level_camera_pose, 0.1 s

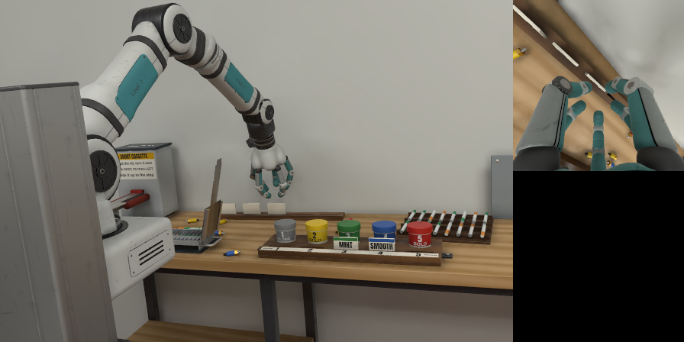R 24 329 1461, 12 93 35, 89 6 -45, 44, tips 0 -30 147, 29 -9 147, 17 24 147, -18 24 147, -28 -9 147. Base. Camera 427, -2 18 98, 100 9 0
R506582615512593535589506455044t500500500i500500500m500500500r500500500l500500500 B500500500

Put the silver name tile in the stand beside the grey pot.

R506586619513593536583510445043
